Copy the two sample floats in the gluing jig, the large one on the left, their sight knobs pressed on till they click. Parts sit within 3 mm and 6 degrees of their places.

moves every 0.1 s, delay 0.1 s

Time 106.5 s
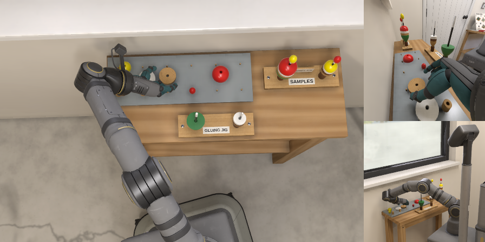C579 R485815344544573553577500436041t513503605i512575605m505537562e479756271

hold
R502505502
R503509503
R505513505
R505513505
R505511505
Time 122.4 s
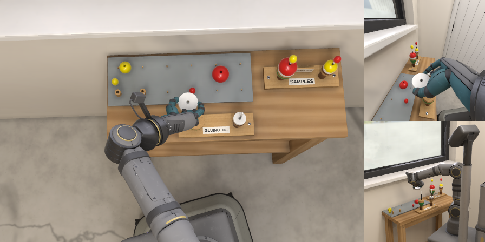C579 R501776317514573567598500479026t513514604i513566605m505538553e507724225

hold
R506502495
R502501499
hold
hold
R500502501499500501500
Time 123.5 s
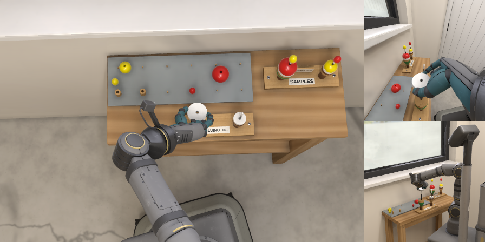C579 R505778312517573566597500475026t513514604i513566605m505538553e509724221

R500508501
R500508501
hold
hold
hold
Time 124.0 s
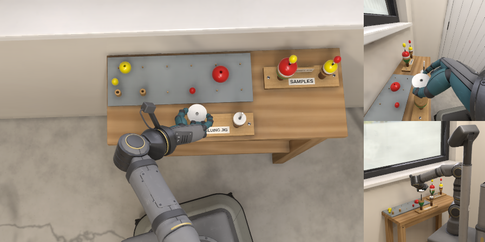C579 R505781312517573566597500475026t513514604i513566605m505538553e509724222

hold
R500508501
R500516501
R500527501
R500534501
R500537501
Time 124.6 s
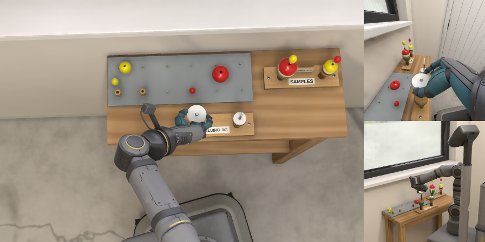C579 R505785313517573566597500475026t513514604i513566605m505538553e508724224

R500535501
R500528501
R500520501t501509499i500492499
Rt500503500i500497500
Rt500499500i500501500
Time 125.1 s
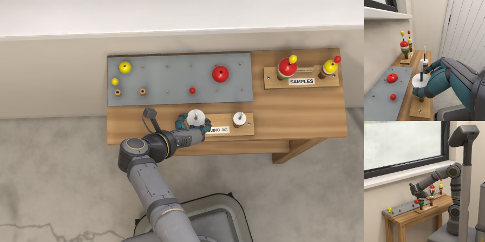C579 R505798313517573566597500475026t513513604i513566605m505538553e504724229

Rt500499500
Rt500498500i500502500
Rt500498500i500502500
R501500500t500494500i500506500m500500501
Rt500492500i500506500m500499505
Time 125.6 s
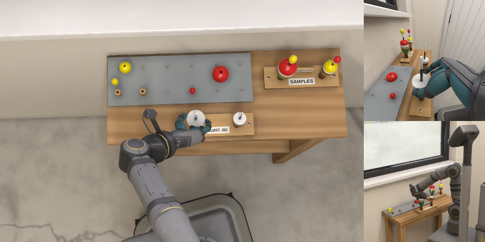C579 R505799313517573566597500475030t513511604i513569605m505538553e504724230

Rm500498506
Rt500496500m500499506
Rm500500505
hold
hold
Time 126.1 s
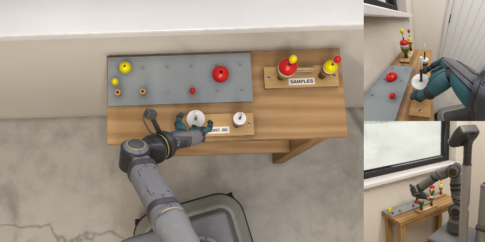C579 R505799313517573566597500475040t513503604i512575605m505536560e504724230

Rm500500501
Rm500500501
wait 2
R502487499500501500500
R504473497500502500500
R507460498500503500500
R510456501500503500500
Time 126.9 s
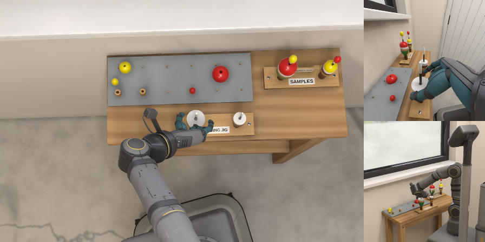C579 R505795312517573566597500474040t513503604i512575605m505537562e505724228

R514459509500504500500
R517466517500505500500
R519479526500506500500
R518492534500507500500
R516508541501506499500
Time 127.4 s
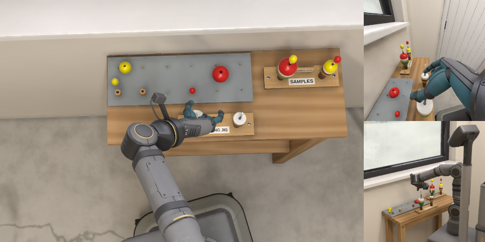C579 R511781317521574564595500468040t513503604i512575605m505537562e507724225

R514521546501506499500
R512534548501505499500
R511543547501505500500
R510551543501504500500
R510556538501503500500e481524549
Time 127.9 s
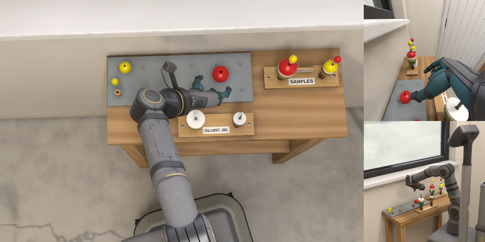C579 R516791334527573563592500461040t513503604i512575605m505537562e501727243

R511557530500502500500e483525543
R510553522
R509543514
R507531508
R504518504
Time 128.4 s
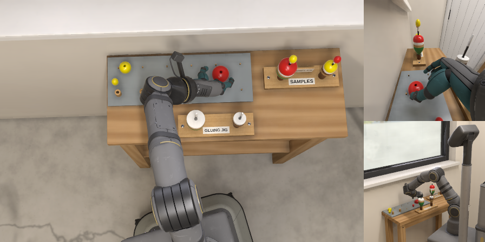C579 R520811345529573562591499458040t513503604i512575605m505537562e494736259

R502509501
R501503500
hold
hold
R501505503
R502510505
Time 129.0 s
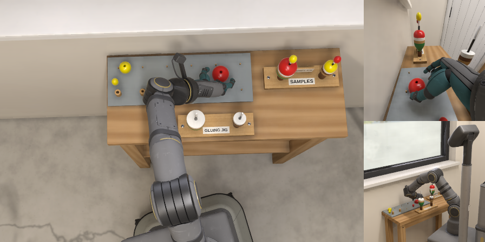C579 R521815345529573562591500458040t513503604i512575605m505537562e494738262

R503515507
R503515507
R503513505
R502509504501499500500
hold
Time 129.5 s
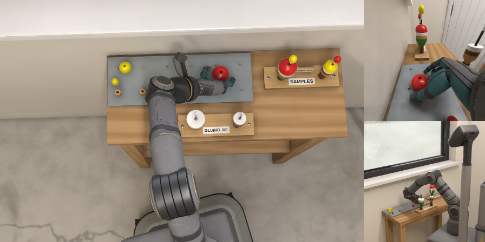C579 R522820348529573562591500458040t513503604i512575605m505537562e493741265

hold
hold
Rt500502500i500497500
Rt500505500i500495500
Ri500495500
Rt500504500i500495500
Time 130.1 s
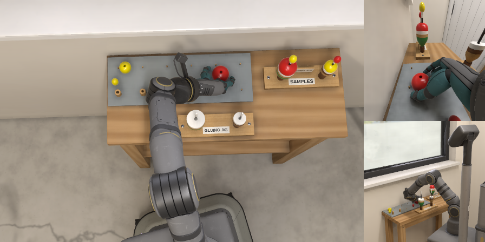C579 R522821348528572563591500459036t513506604i512571605m505537562e493741266

Rt500504500i500495500
Ri500495500
Rt500504500i500495500
Rt500504500i500495500
Rt500503500i500497500
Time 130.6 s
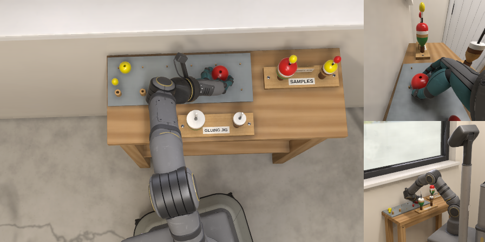C579 R522821348528572563591500459029t513510604i512566605m505537562e493741266

Rt500507499i501494499m500500498
Rt500511499i501490498m500500497
hold
Rt501512499i501488499m500500497
Ri501489499m500500497
hold
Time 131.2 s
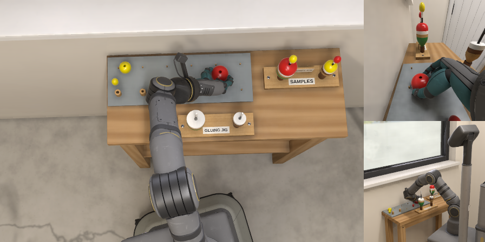C579 R522821348528572563591500459027t513511604i513564605m505537559e493741266

Rm500500497
hold
hold
R501486501m500500498
R501472500500499500500
R498454494500498500500
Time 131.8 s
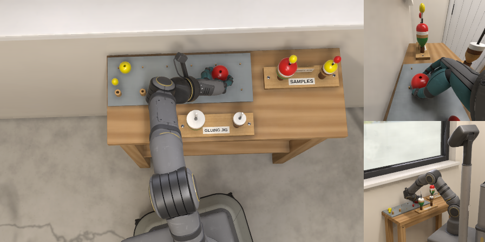C579 R522819348528572563591500459027t513511605i512564605m505537555e493741265

R493445487499496500500m500501498
R488439478499495500500
R485438471499495500500
R483439464500494500500
R480442459500494500500
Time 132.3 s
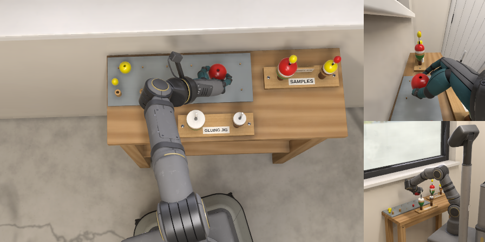C579 R518797341524573564593500464027t513511605i512564605m505538552e497732253

R479447454500494500500
R478453451499495500500
R478463449499495500500
R479473451499496500500
R482485459499496500500
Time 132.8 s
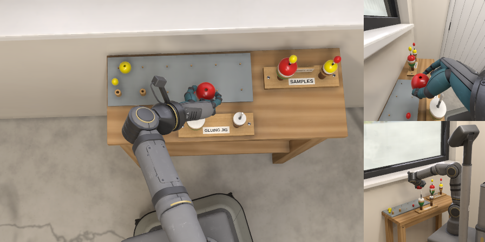C579 R510778323519573566596500472027t513511605i512564605m505538552e505724231

R487495469
R492500482
hold
hold
hold
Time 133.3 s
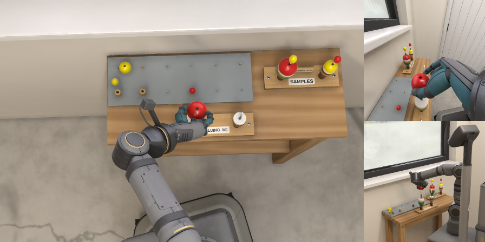C579 R505776313517573566597500475027t513511605i512564605m505538552e509724221

hold
R501503500500500501500
R501506499501500502500
R501508499
R501509499501499502500
R500509500
R500509500
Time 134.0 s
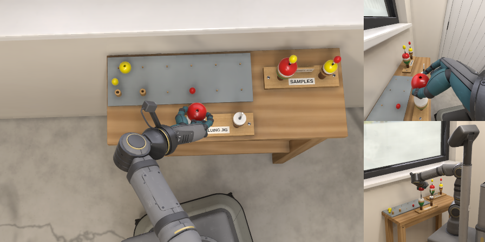C579 R505778312516573567597502475027t513511605i512564605m505538552e510724221

R500509501
R500508501
R501506501
hold
hold
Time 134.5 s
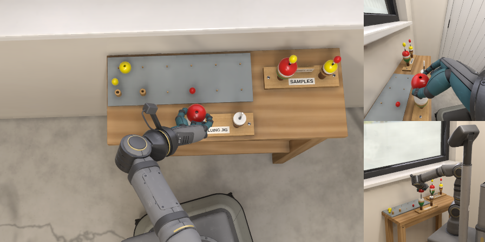C579 R505781312515573567597503476027t513511605i512564605m505538552e509724221

hold
hold
R500510501
R500521501
R500533501
R500538501
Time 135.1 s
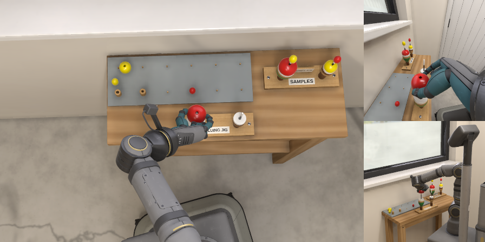C579 R505784312515573567597503476027t513511605i512564605m505538552e509724222

R500535500
R500526500t500509499i501491499
R500515500t500503500i500497500
Rt500499500i500501500
Rt500498500i500501500
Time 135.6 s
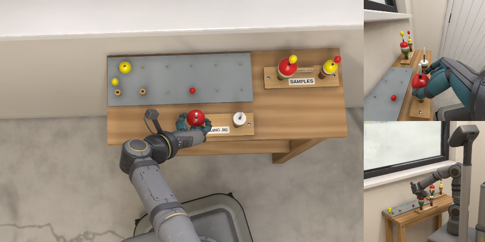C579 R505796312515573567597503476028t513511605i512565606m505538552e506724227

Rt500498500i500502500
Rt500498500i500502500
Rt500495500i500507500m500500502
Rt500493500i500509500m500499505
Rt500496500
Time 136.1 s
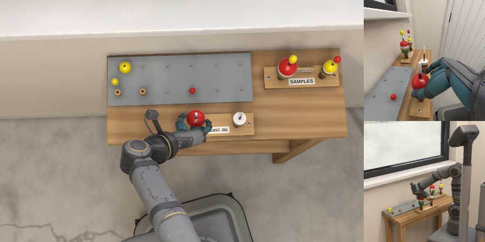C579 R505796312515573567597503476033t513508605i512568606m505538553e506724227

Rm500500505
Ri500501500m500500505
Rm500500505
hold
hold
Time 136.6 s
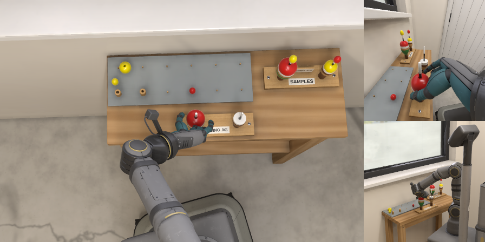C579 R505796312515573567597503476040t513503605i512575606m505537561e506724227

R499489491500498500500
R497479483500495500500
R490471478500491500500
R483472480500487500500t500502500
R472479490500484499500t500507500i501494500
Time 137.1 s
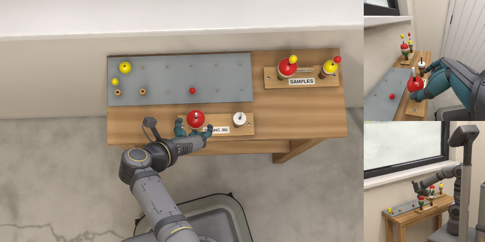C579 R503790307511573568598503481040t513503605i512575606m505537562e509724221

R464488501500481499500t500511500i501490500
R456500514500479499500t500510500i500490500
R451510525500477500500t500509500i500491500
R449520533500476500500t500503499i500497499
R449526539500475500500t500498500i500497500
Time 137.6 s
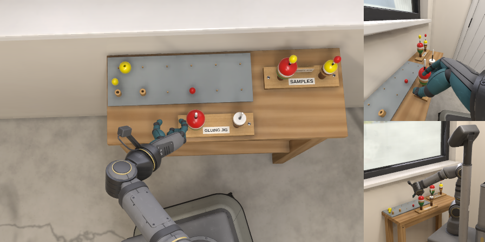C579 R488788310494573568600502508023t513515605i513564606m505537562e511724218

R451531542501475500500t500501500i500498500
R453534544501475500500t500502500i500495500
R455537546501476500500t500502500i500499500
R457538546500477500500t500502500i500497500
R460537545500480500500i500501500
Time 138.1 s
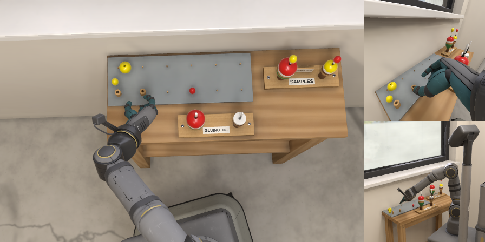C579 R468800326473572563592500539020t513516604i513560605m505537562e501725233

R464535541500483500500
R472528533501487500500
R480521524501491500500
R489512515
hold
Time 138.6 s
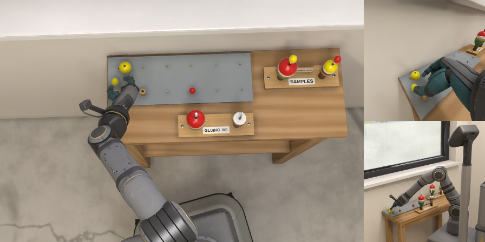C579 R455812340461573557582500557019t513517605i513561605m505537562e491731248

hold
R500500501
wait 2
R499505501500499501500
R497509502
R497514504
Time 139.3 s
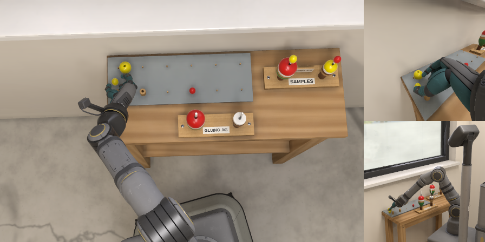C579 R454813341460572556581500558019t513517605i513561605m505537562e489732249

R496514504
R497511504
R498508503
hold
hold
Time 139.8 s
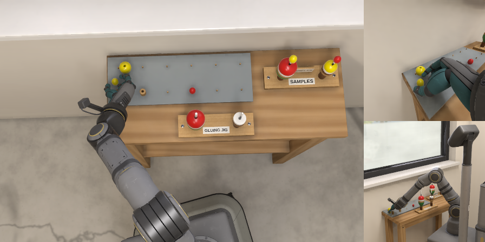C579 R452818342459572556581500558019t513517605i513561605m505537562e487734252

hold
Rt500503500i500497500
Rt500505500i500495500
Ri500495500
Rt500505500i500494500
Rt500504500i500494500
Rt500504500i500494500
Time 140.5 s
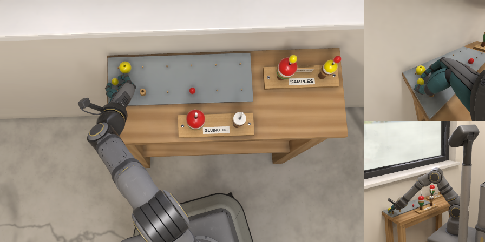C579 R452818342459572556581500558012t513522605i513556606m505537562e487735253

Rt499504500i500494500
Rt499504500i500494500
Rt500502499i501496499
Rt500506498i501493497m500500498
Rt501506498m500500497
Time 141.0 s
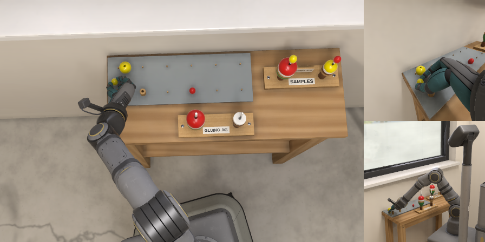C579 R452818342459572556581500558006t513525605i513550606m505537562e487735253

Rt501509498i501492498
Rm500500497
Rm500500497
hold
Rm500500497
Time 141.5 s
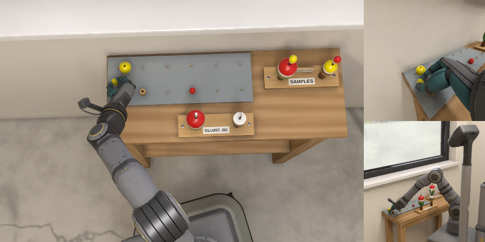C579 R452818342459572556581500558005t513526605i513550606m505537558e487735253

hold
R500497501499501500500m500500498
R500490501499503500500
R500482500500506500500
R501474499500509500500
R505468496500511500500
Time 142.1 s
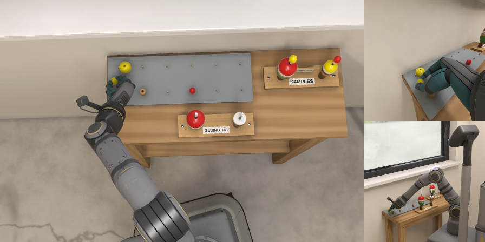C579 R452815342462572557583500555005t513526605i513550606m506537555e487734252

R513465492500513499500
R522463487500515500500
R531462482500516500500
R538461478500517500500
R545461475499517499500
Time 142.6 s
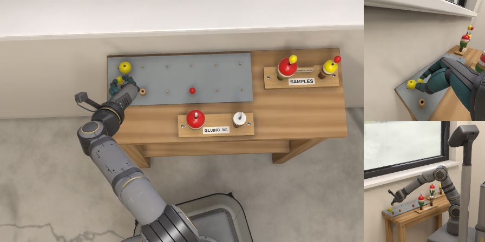C579 R459801338473572564592500539005t513526605i513550606m506537555e491730246

R549461472499518499500
R553462471499518499500
R555463470500518500500
R555465469500517500500
R554468470500517500500
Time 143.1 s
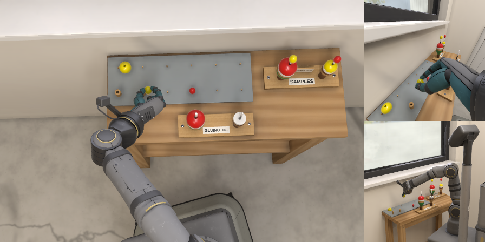C579 R479786327488572568599500517005t513526605i513550606m506537555e501725233

R553470471499516499500
R550474473499514499500
R546479476499512499500
R538484480500510500500
R530490485500507500500
